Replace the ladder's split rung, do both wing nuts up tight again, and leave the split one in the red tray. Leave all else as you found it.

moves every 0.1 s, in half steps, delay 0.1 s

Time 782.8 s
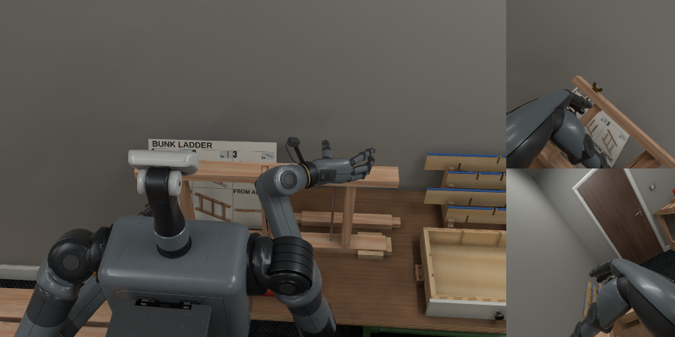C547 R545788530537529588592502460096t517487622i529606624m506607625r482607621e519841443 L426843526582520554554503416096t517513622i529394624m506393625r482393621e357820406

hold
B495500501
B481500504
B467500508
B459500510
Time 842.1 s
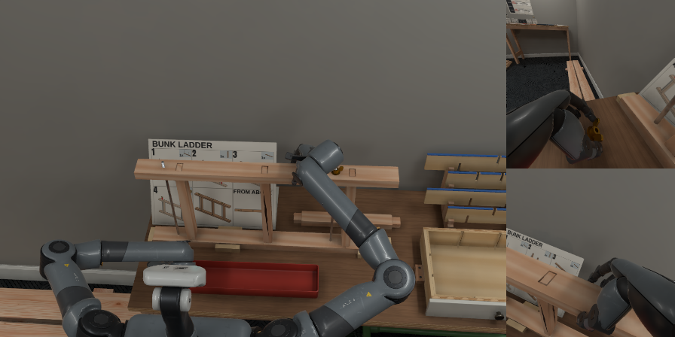C547 R513836557465594502510501600032t516515623i527581625m506545564r486543557e565818452 L409918534509579560600492496021t515480623i526430625m506456569r487459561e354843492

L500506500
hold
hold
hold
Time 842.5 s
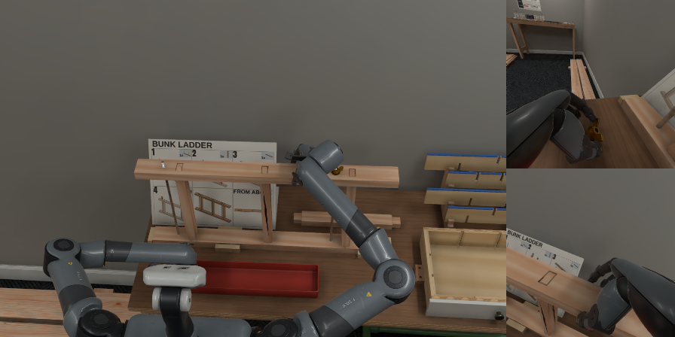C547 R513836557465594502510501600032t516515623i527581625m506545564r486543557e565818452 L409919535507577564600490500021t515480623i526430625m506456569r487459561e356842493

L500502500
Le507490505
L500502500
hold
hold
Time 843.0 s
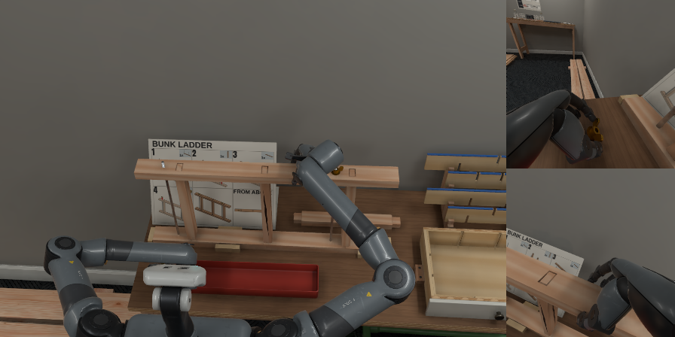C547 R513836557465594502510501600032t516515623i527581625m506545564r486543557e565818452 L409919535507577564600490500021t515480623i526430625m506456569r487459561e357841493

hold
Rt502517498i498483498 Lt501498500i500502500
Rt500501500i500499500 Lt499500500i500501500
Rt500499500i500501500 Lt500501500i500499500
Rt500499500i500502500 Lt500502500i500498500
Rt500499500i500502500 Lt500502500i500498500
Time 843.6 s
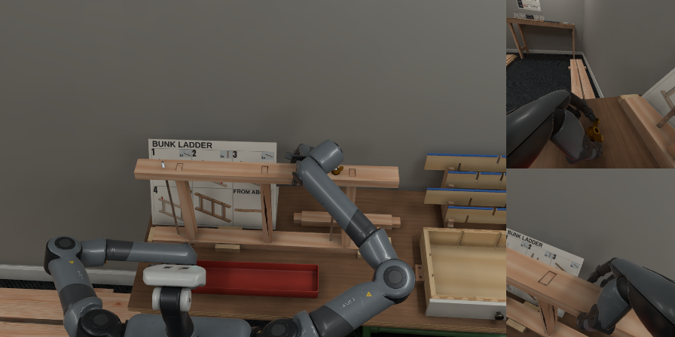C547 R513836557465594502510501600035t516513624i527583625m506545564r486543557e565818452 L409919535508577564600490500022t515481623i526429625m506456569r487459561e357841493

Rt500498500i500502500 Lt500503500i500497500
Rt501489500i501508500m500499504r500499504 Lt501508500i501491500m500500502r500501502
Rt501486500i501512500m500499507r500499505 Lt501512500i501487500m500500504r500501504
Rt500487500i501512500m500499507r500499505 Lt501509500m500500504r500501504
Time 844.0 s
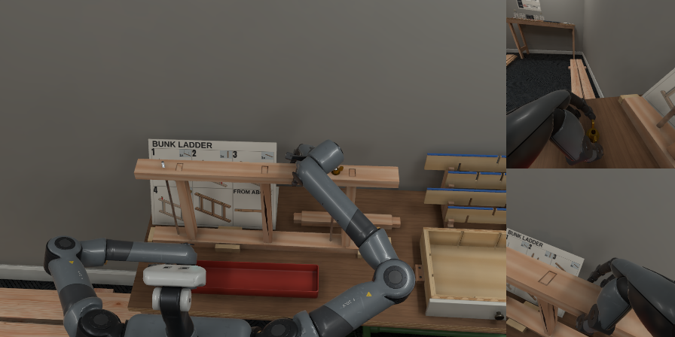C547 R513836557465594502509501600040t516509624i527587625m506544564r487542557e565818452 L409919535508577564600490500028t515485623i526424625m506456570r487459561e357841493

Ri501505500m500500506r500499505 Lt501505500m500500503r500500503
Rt500498500i500499500m500500504r500499505 Lm500500502r500500502
Ri500498500m500500503r500499504
hold
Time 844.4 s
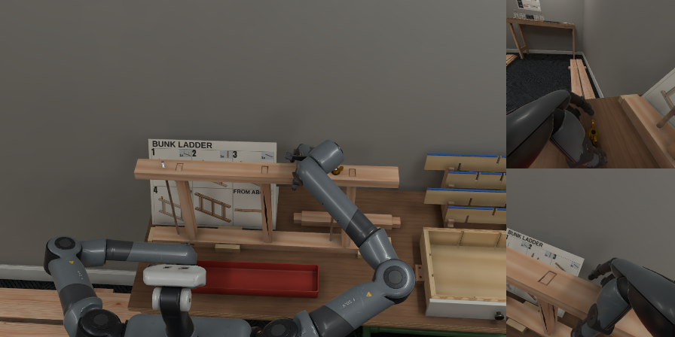C547 R513836557465594502509501600057t516496624i528597625m506544573r487541564e565818452 L409919535508577564600490500042t516494624i527414625m506456574r487460566e357841493

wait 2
L501498498
L501490498
L500478500
L500468500
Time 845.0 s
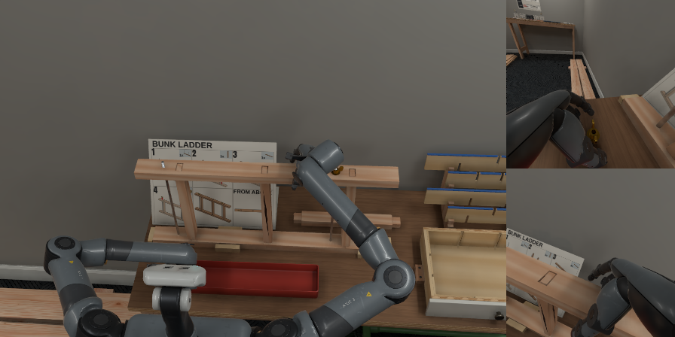C547 R513836557465594502509501600056t517497624i528596625m506543574r487540566e565818452 L409918534508577564600490500043t517494624i527414625m506456574r487460566e356841493

L502462501499502502500
L503458497499508502500
L503458493498518504500
L505458489498526506500
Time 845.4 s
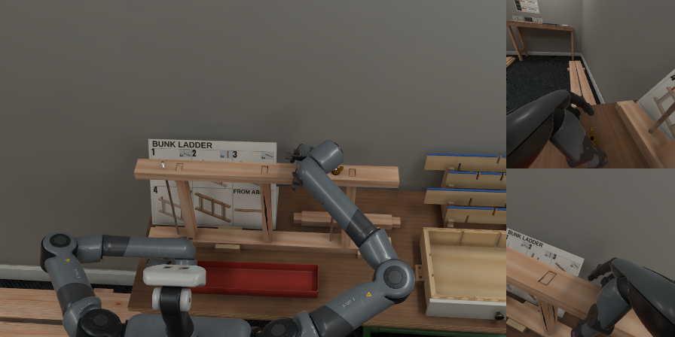C547 R513836557465594502509501600056t517497624i528596625m506543574r487540566e565818452 L410910534509577563600491497043t517494624i527414625m506456574r487460566e355836493

L507458488497532507500
L508460486497534507500
L508462486497536507500
L508460486497536507500
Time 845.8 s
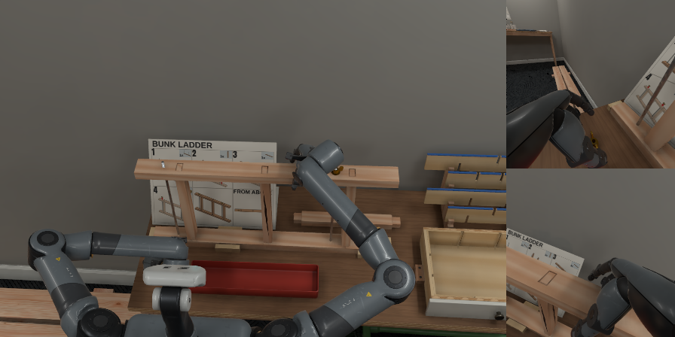C547 R513836557465594502509501600056t517497624i528596625m506543574r487540566e565818452 L411901531519579558597495475043t517494624i527414625m506456574r487460566e349828489

L510458487497536507500
L512458488497536507500
L513454490497536507500
L522446494497536507500
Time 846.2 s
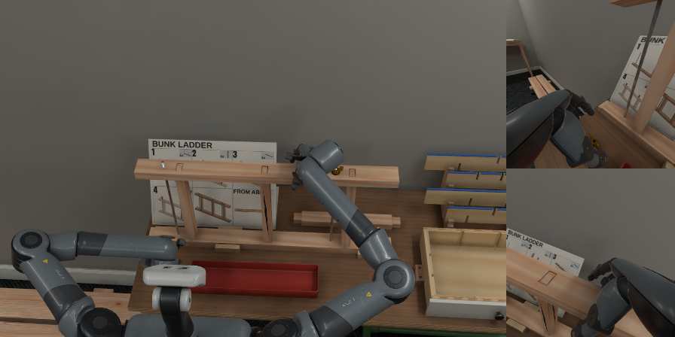C547 R513836557465594502509501600056t517497624i528596625m506543574r487540566e565818452 L414893528529582549586500450043t517494624i527414625m506456574r487460566e343820483

R500496500 L534434497497536507500
R500488500 L544424499495536507500
R500476500 L551420502495536507500
R500462500 L552416504497536507500e504462486
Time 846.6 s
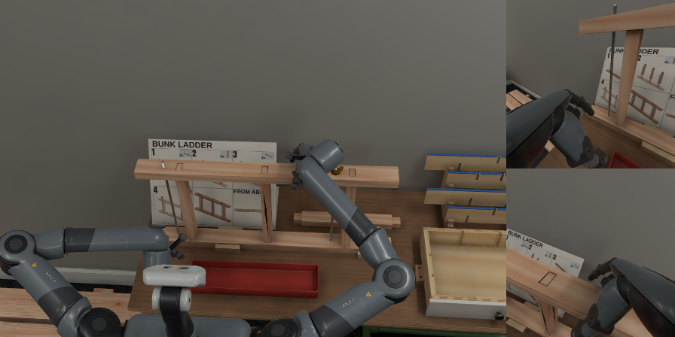C547 R513835557465594502509501600056t517497624i528596625m506543574r487540566e565818453 L421879527536585538570503428043t517494624i527414625m506456574r487460566e339812476

R503450499 L552414504497536507500
R508450497499502497500 L555414503496538505500
R519456497499504493500 L555416503496538505500
R531466493499506487500 L554416505497536507500
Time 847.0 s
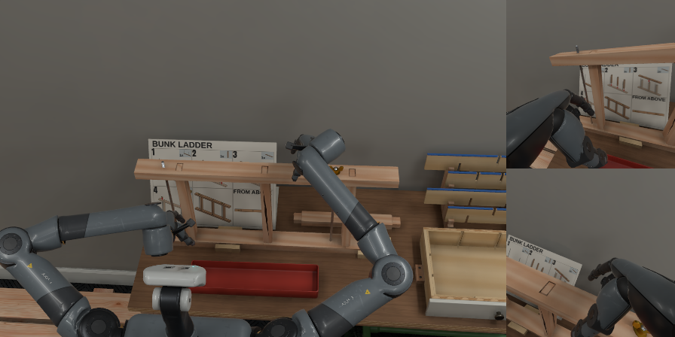C547 R514826557466594502510502600056t517497624i528596625m506543574r487540566e563815454 L433860528540588525547503412043t517494624i527414625m506456574r487460566e341805474

R545478491497508481500 L555416503497536507500
R552484489495510481500 L555416503497536507500
R555486488497512481500 L555416503497538507500
R553486487496512479500 L556418506496536505500e535480519
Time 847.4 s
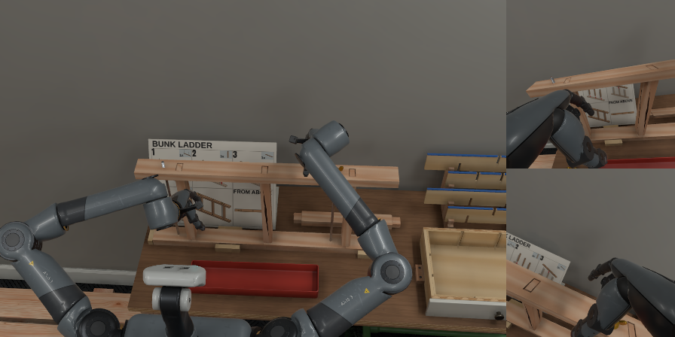C547 R523820555477597502516502599056t517497624i528596625m506543574r487540566e563813454 L445842528539591511522503402043t517494624i527414625m506456574r487460566e345801477

R552488489496510479500 L557420509496534505500
R550488490496510479500 L559434520498528506500
R548488489497510481500 L565454536498520504500
R538490492497508486500 L571474553500512500500
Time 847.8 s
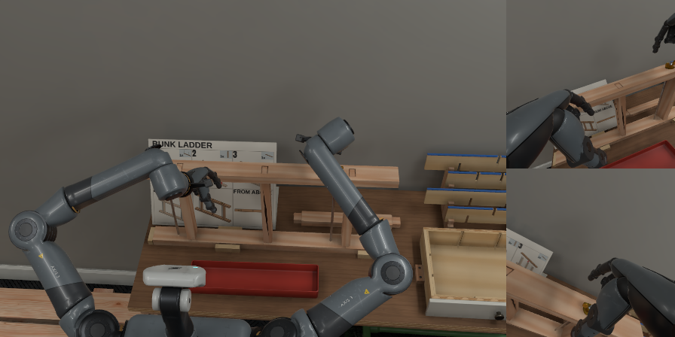C547 R535817552492600501524501597056t517497624i528596625m506543574r487540566e563811453 L458825530536593499497500400043t517494624i527414625m506456574r487460566e355797482

R523496497498504490500 L575488566
R509498499498502495500 L576496573
R503500499 L577498575
L573500574
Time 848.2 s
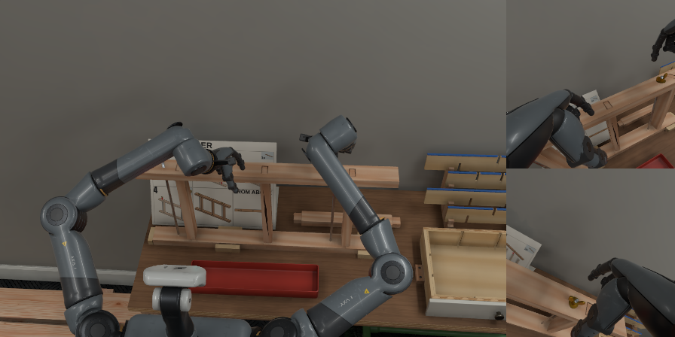C547 R541816551500600499528501596056t517497624i528596625m506543574r487540566e563810453 L474821544535594496491499400043t517494624i527414625m506456574r487460566e372797492

L570502570
L557510556
L539522538
R498498499 L519526521
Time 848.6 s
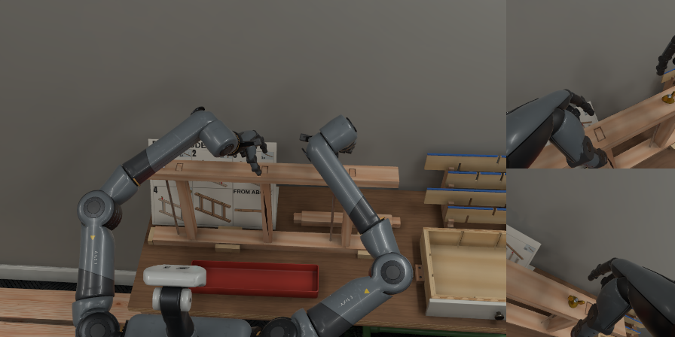C547 R542816551500600499528501596056t517497624i528596625m506543574r487540566e563810453 L489822558535594496491499400043t517494624i527414625m506456574r487460566e392799496

L502524510
L497516501
L498508499
hold
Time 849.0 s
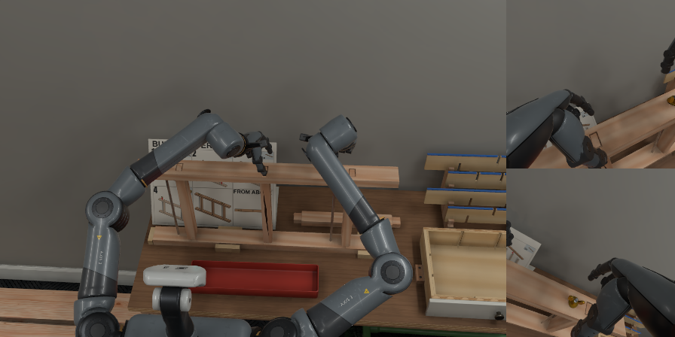C547 R541816551500600499528501596056t517497624i528596625m506543574r487540566e563810453 L491827561535594497491500400043t517494624i527414625m506456574r487460566e394801497

hold
hold
Li500499500m500500501
Lt500504501i501494501m500499512
Lt500511500i501490500m500490531
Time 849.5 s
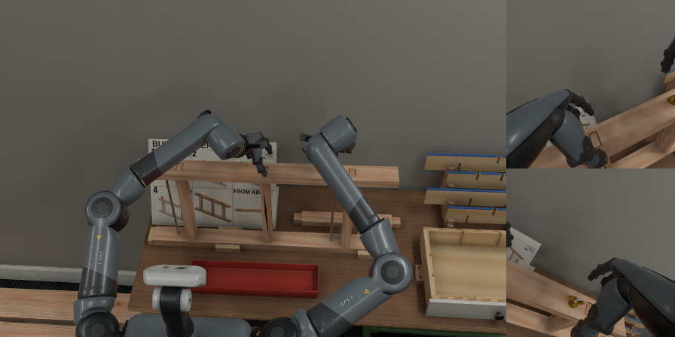C547 R541816551500600499528501596056t517497624i528596625m506543574r487540566e563810453 L491827561535593497491500400043t517494624i527414625m506456575r487460566e394801497

Lt500515499i502484499m500462546
Lt500514498i501489499m500440536
Li501493499m500455518
Li500497499m500474501
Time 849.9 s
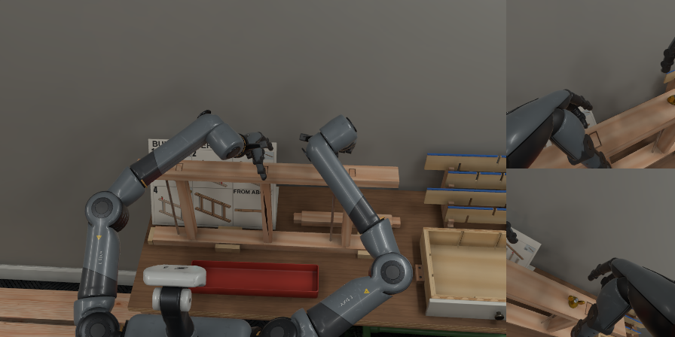C547 R542816551500600499528501596056t517497624i528596625m506543574r487540566e563810453 L491827561535593497491500400083t516509623i529397624m506422623r487460566e394801497

Lm500489499
hold
hold
R500500500t500503500i500497500 L500504500t500490502i499507501m500504500
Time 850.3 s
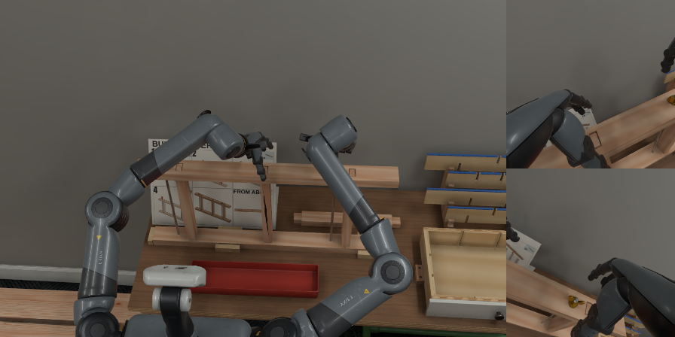C547 R542816551500600499528501596056t517497624i528596625m506543574r487540566e563810453 L491827561535593497491500400096t516513622i529394624m506394625r487460566e394801497

R500502500t500509500i499492500e500494494 L500510500t500489502i499509501
R500506500t500511500i499489500 L499518497m500504500
R498508499t500510500i499489500 L499524497t500495500i500505500m500504500
R498512499t500499500i500500499 L499530497t500496500i499505500m500504500
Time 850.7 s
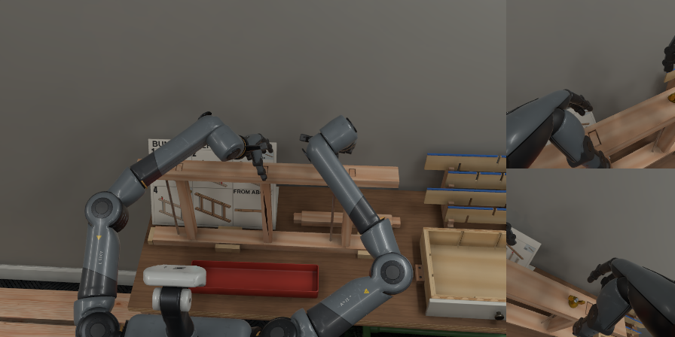C547 R542817551500600499528501596045t517505624i527588625m506543574r487540566e563810452 L491829561535594497491500400086t517503624i528403625m506398625r487460566e394802497

R500514500t500508500i499493500m500500499r500500499 L498530499499500502500t500496500i499505500m500504500
R500516500t500500499i500498500m500500501r500500501 L499526497t500495500i499505500m500505500
R500516500t500501499i500495500 L499518497t500495500i499505500m500505500
R501512498t500502500r500500501 L498510499t500495500i499505500m500505500
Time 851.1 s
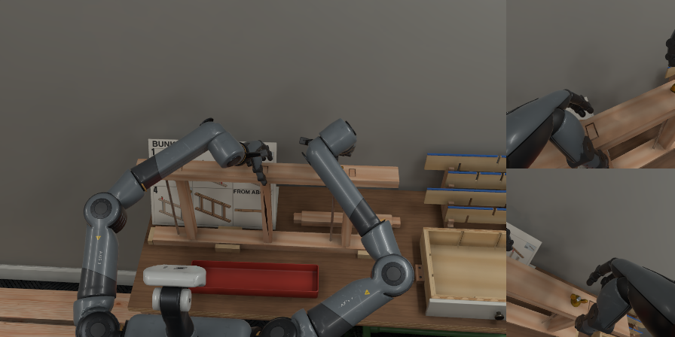C547 R541820552500600499528501596035t517511624i527581625m506543574r487540566e563810451 L491835561535594497491500400075t517498624i528409625m506403625r487460566e392804498

R501508498t500510500i499489499m500500499r500500499 Lt500496500i499505500m500505500
R500506500t500501500i500499500m500501500r500500499 Lt500496500i499505500m500505500
R500504500t500504500i500497500 L501500498t500496500i500505500m500505500
Rt500498500i501505500 Lt500496500i500505500m500505500
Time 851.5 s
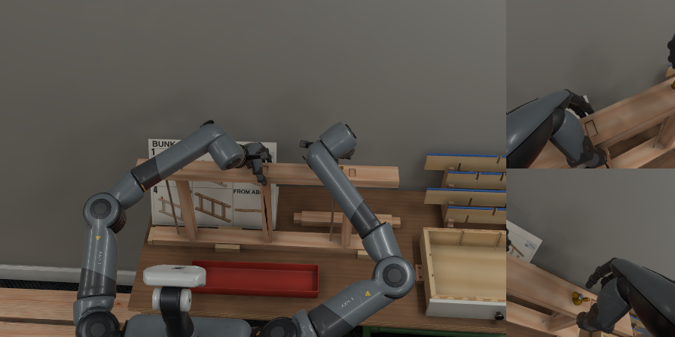C547 R542822551500600499528501596027t517515624i526574625m506544575r487540566e564811450 L490837560535594497491500400063t517492624i527415625m506409625r487460566e392805498

Rt500499500 Lt500496500i500501500m500505500
Lt500496500m500505500
Lt500496500m500505500
Lt500501500m500505500
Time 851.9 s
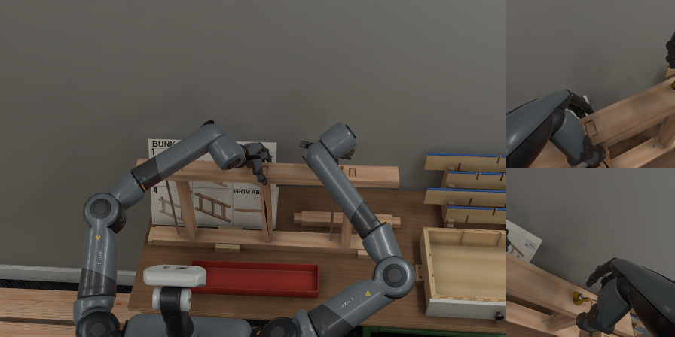C547 R542822551500600499528501596032t517513624i526579625m506544575r487540566e564811450 L491837560535594497491500400056t517489624i527417625m506415625r487460566e392805498

Lt500496500i500503500m500502500
R498510499 Lt501483498i499509499m500508498r500500498
R498530499 Lt502470494i499515498m500513496r500500497
R499538497 Lt503467492i499516498m500515496
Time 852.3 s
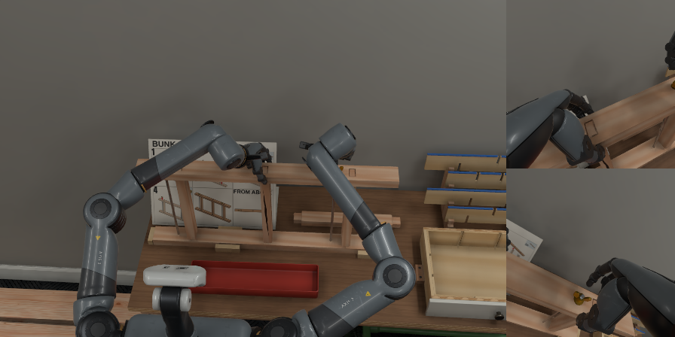C547 R541824551500600499528501596032t517513623i526579625m506544575r487540566e564811450 L491837560535594497491500400052t517487624i527418624m506418625r487460565e392805498

R499532497 Lt503467492i499518498m500517496r500500497
R491520496 Lt503467492r500500497
R478506491
R473500482 Lr500500497
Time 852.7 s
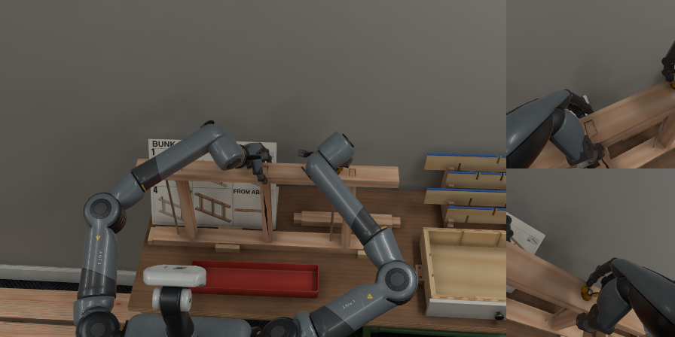C547 R540830551500600499528501596032t517513623i526579625m506544575r487540566e565813448 L491837560535594497491500400051t516486624i527418625m506418624r487460561e392805498

R477498473
R489498465
R505498463 Lr500499498
R521498470
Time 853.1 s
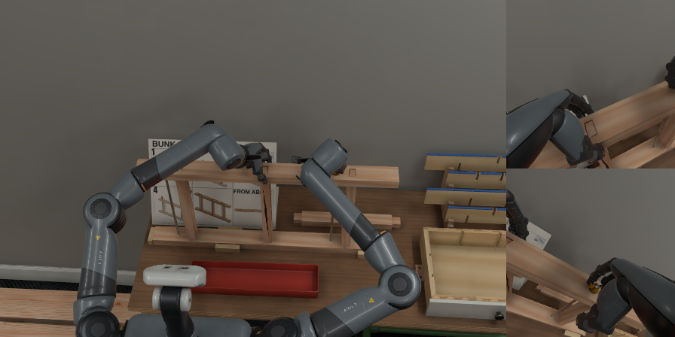C547 R536830545500600499528501596034t517513623i527583625m506544575r487540566e567812445 L491837560535594497491499400051t516486624i527419625m506419624r487460559e392805498

R534498480i499495500
R540500497i499494500 Lr500499499
R540500512
R531502526
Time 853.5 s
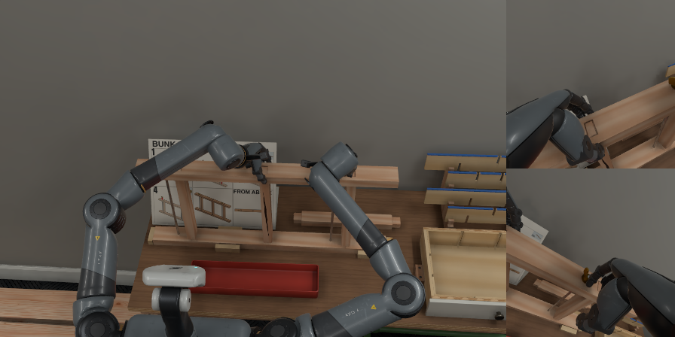C547 R543829542500600499528501596031t517513623i526577625m506544575r487540566e568812439 L490837560535594497491500400051t516486624i527418625m506418624r487458557e392805498

R517504537
R498506540i500504501
R481506535i500506501
R469504524i500507501e489496526 L500500500
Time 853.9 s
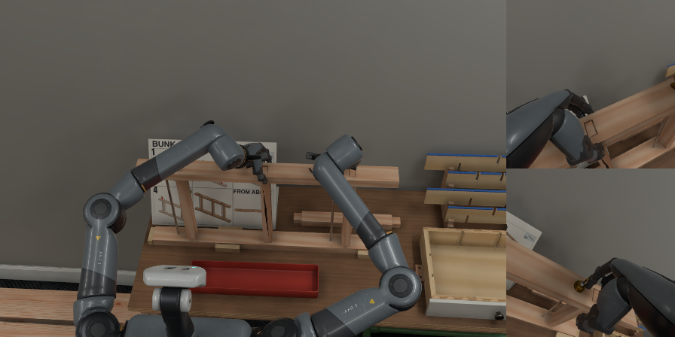C547 R545829549500600499528501596030t517513623i526575625m506544575r487540566e567813445 L491837560535594497491500400051t516486624i527418625m506418624r487458557e392805498

R458500507i500505500e493496517
R459498489i500504500e498498504
R467500475e504494486
R484498465i500499500e508496475
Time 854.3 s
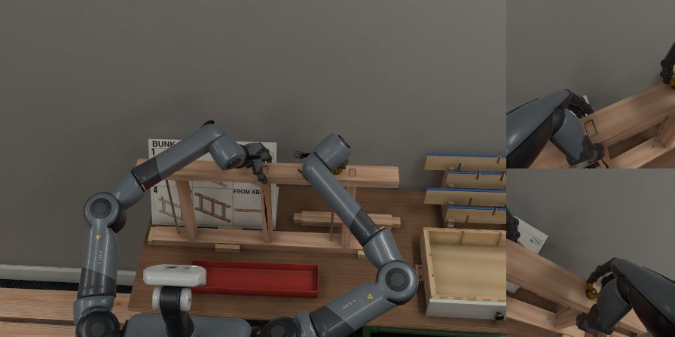C547 R538830549500600499529501596034t517513623i527584625m506544575r487540566e566813448 L491837560535594497491500400051t516486624i527418625m506418624r487458557e392804498

R501498461i500496499e510494465
R517498468i499495499
R531498476i499494499
R538498492i499494500
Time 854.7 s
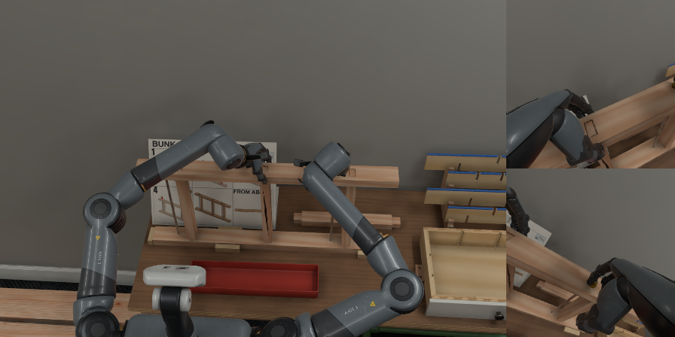C547 R538830542500600499528501596034t517513623i527583625m506544575r487540566e567811441 L490837560535594497491500400051t516486624i527418625m506418624r487458557e392805498

R540498508i499495500
R534500523
R523504533
R507506540i500502501
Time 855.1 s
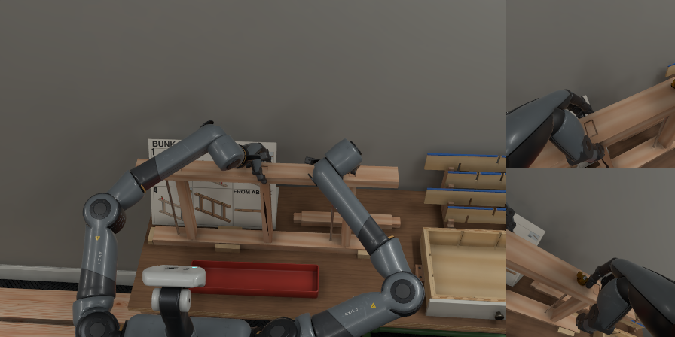C547 R545828545500600499528500596030t517513623i526574624m506544575r487540566e568812440 L490837560535594497491500400051t516486624i527418625m506418624r487458557e392805498

R488506538i500505501
R473506528i500507501
R460502514i500506500
R458498498i500505500
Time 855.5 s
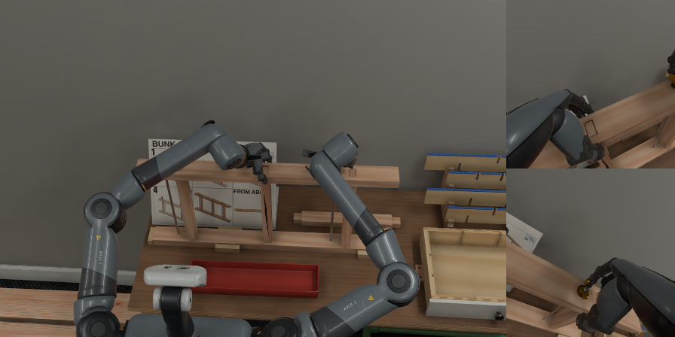C547 R543829551500600499529501596032t517513624i526578625m506544575r487540566e566813447 L491837560535594497491500400051t516486624i527418625m506418624r487458557e392804498

R462498482
R478498469
R495498461i500497500
R513498464i499495500
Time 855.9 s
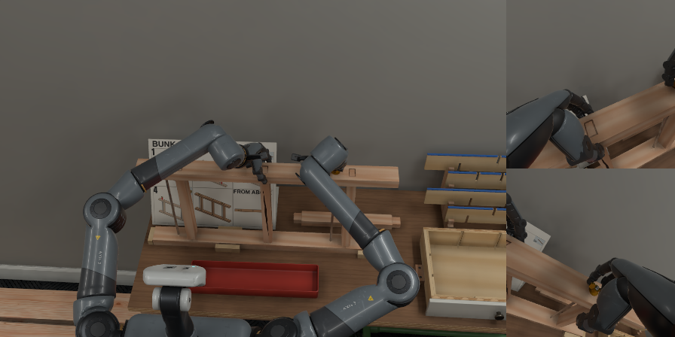C547 R536829546500600499528501596035t517513623i527585625m506544575r487540566e566813446 L491837560535594497491500400051t516486624i527418625m506418624r487458557e392804498

R526498474i499494500
R528498485i499493500 Lt504467491r500499499
hold
Ri500496499
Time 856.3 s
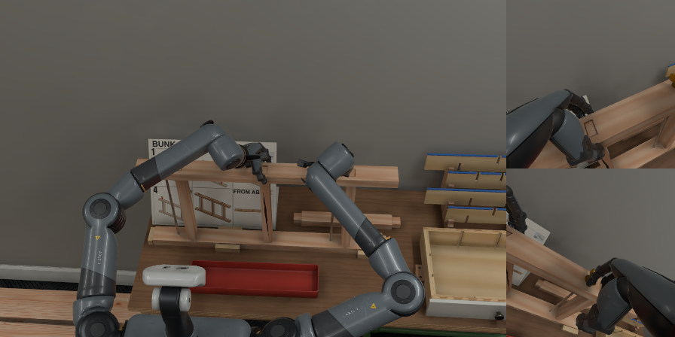C547 R540829542500600499528501596033t517513623i526579625m506544575r487540566e568812440 L490837560535594497491500400051t516486624i527418625m506418624r486457556e392805498

hold
hold
R517500505i500501500
R531500513
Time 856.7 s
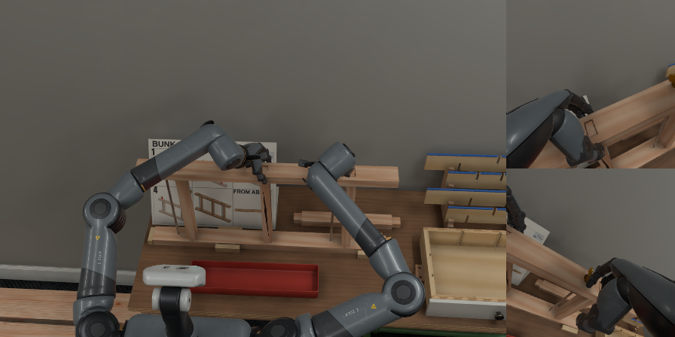C547 R541829542500600499528501596031t517513623i526576624m506544575r487540566e568812440 L490837560535594497491500400051t517486623i527418625m506418624r486457556e392805498

R531502524i500503501
R523504533
R506506537i500505501
R489506537i500506500
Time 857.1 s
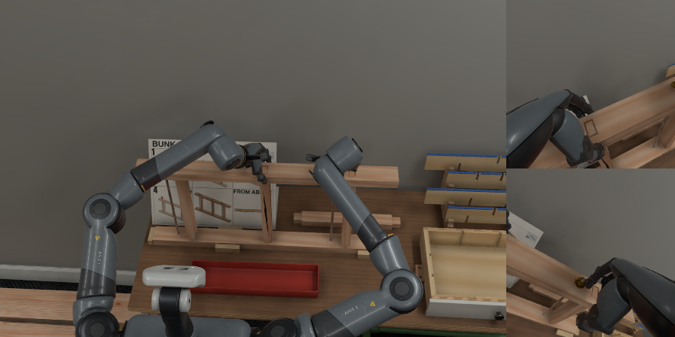C547 R546828547500600499528501596030t517513624i526575625m506544575r487540566e568813442 L490837560535594497491500400050t517485623i527418625m506418624r486457556e392805498

R470504526i501507500e489496528
R459502511e492496520
R459498494e498498506
R465500479 L498500499
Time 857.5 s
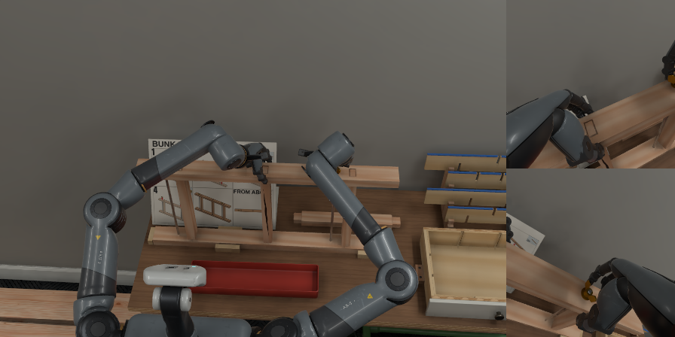C547 R540829551500600499529501596034t517513624i527583625m506544575r487540566e565813448 L491837560535594497491500400051t517486623i527418625m506418624r486457556e392804498

R481498468i500498500
R496498462i500496500
R515498465i499495500 L500500500
R527498472i499494500
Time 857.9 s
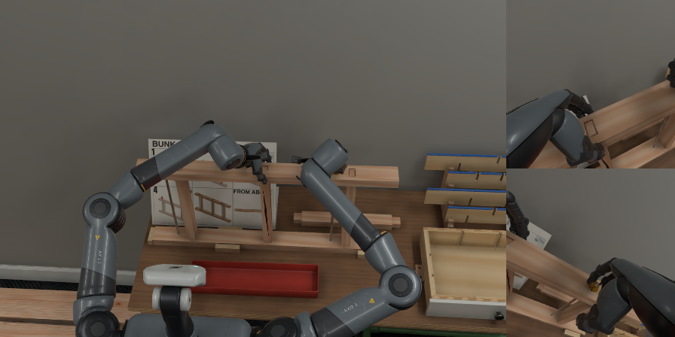C547 R537829544500600499528501596035t517513623i527585625m506544575r487540566e567812444 L490837560535594497491500400051t517486623i527418625m506418624r486457556e392804498

R536498487i499493500 L500500500
R542498504
R537500520i500496500
R526504530
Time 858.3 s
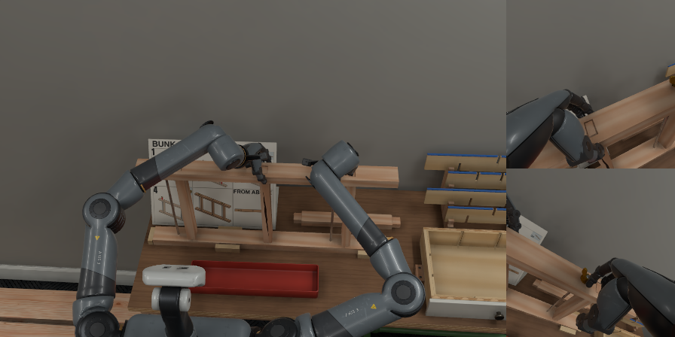C547 R543828543500600499528501596031t517513623i526577625m506544575r487540566e568812439 L490837560535594497491500400051t517485623i527418625m506418624r486457556e392804498

R510506539i500502500
R494506541i500505500
R478506532i501507500
R464506520i501508500
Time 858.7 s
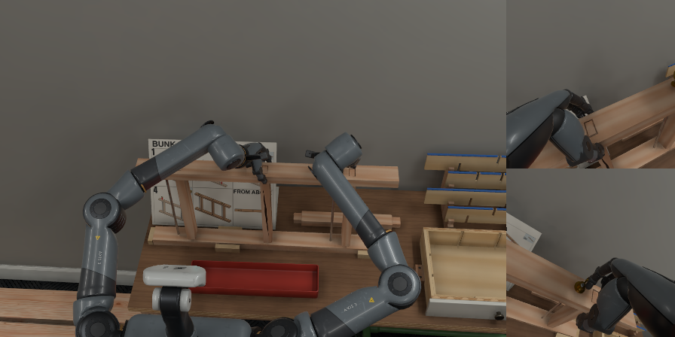C547 R545828550500600499529501596030t517513624i526574625m506544575r487540566e567813445 L491837560535594497491500400051t517485623i527418625m506418624r486457556e392804498

R459502500i500506500
R461498484
R473498471
R489498463i500498500
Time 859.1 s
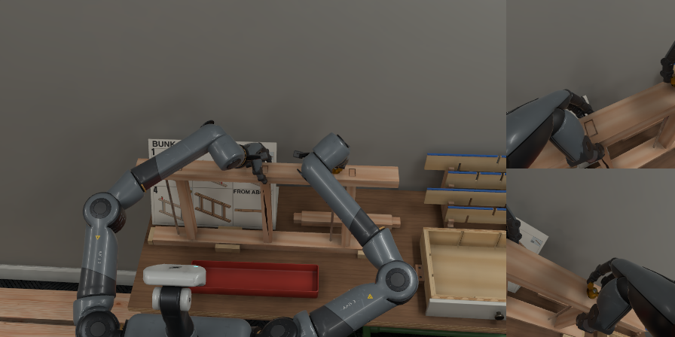C547 R537829549500600499529501596035t517513623i527584625m506544575r487540566e566813448 L491837560535594497491500400051t517485623i527418625m506418624r486457556e392804498

R508498464i500496500
R523498471i500497500
R533500483i500498500
R538498498
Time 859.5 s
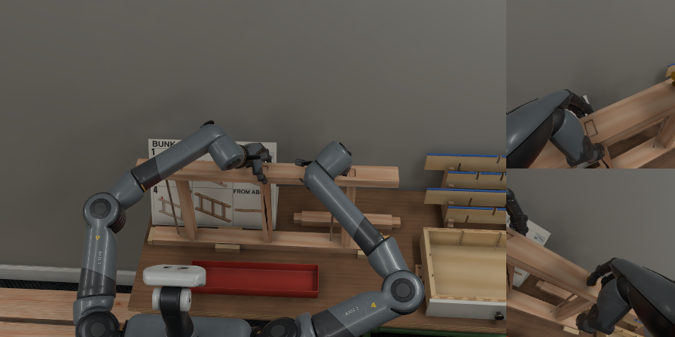C547 R539829542500600499528501596033t517513623i527581625m506544575r487540566e568812441 L491837560535594497491500400051t517485623i527418625m506418624r486457556e392804498

R535500515i500499500
R525500528e495500517
R509500536e490498528
R493500538e488504538
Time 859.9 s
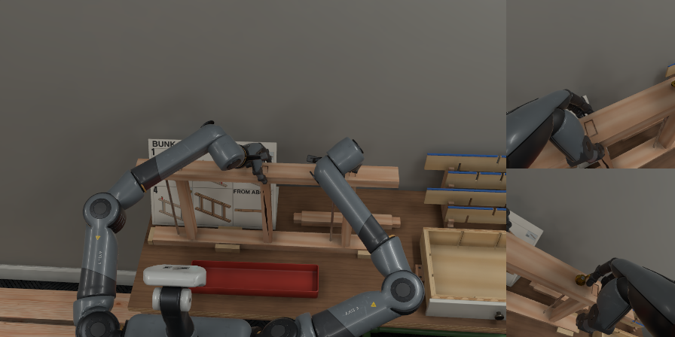C547 R546828546500600499528501596033t517513623i527580625m506544575r487540566e568812441 L491837560535594497491500400051t517485623i527418625m506418624r486457556e392804498

R479500530e490506535
R468500519e491504527
R465498501e495500511
R468500489e500496496
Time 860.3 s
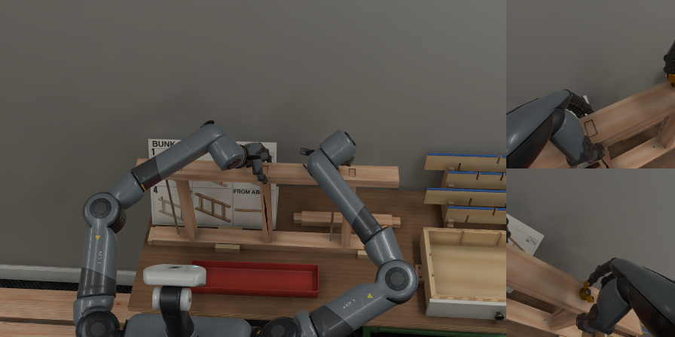C547 R541828551500600499528501596033t517513623i527580625m506544575r487540566e565813448 L491837560535594497491500400051t517485623i527418625m506418624r486457556e392804498

R481500488e500494494
Re501500498
hold
hold
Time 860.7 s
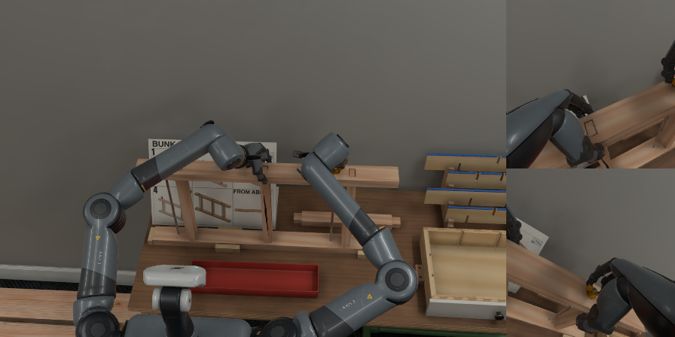C547 R537828549500600499528501596033t517513623i527580625m506544575r487540566e565812448 L491837560535594497491500400051t517485623i527418625m506418624r486457556e392805498

R500490500
R499480502
R502472505500496500500
R506468511500490500500
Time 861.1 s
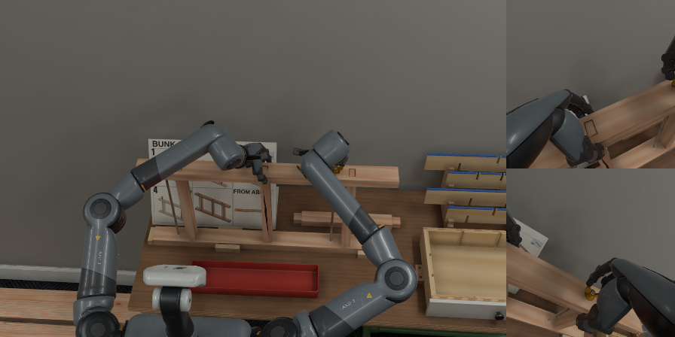C547 R537826550500600499528501596033t517513623i527580625m506544575r487540566e565812449 L491837560535594497491500400051t517485623i527418625m506418624r486457556e392805498

R511470520500480500500
R515478526500474500500
R514486523500478500500
R508492516500484500500
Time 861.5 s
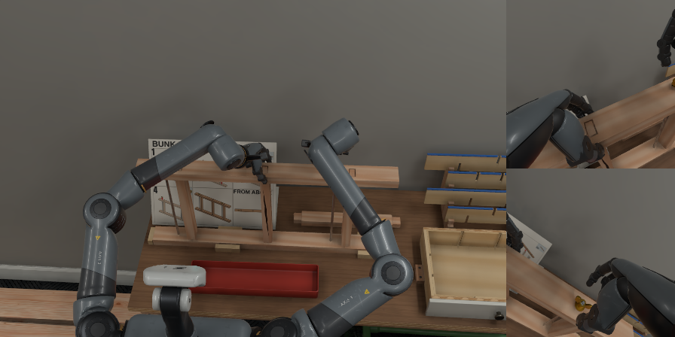C547 R540820554500600499513501599033t517513623i527580625m506544575r487540566e563811453 L491837560535594497491500400051t517485623i527418625m506418624r486457556e392805498

R503496508
hold
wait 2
Rt500499500i500501500m500499500
Rt500494501i501508501m500501511
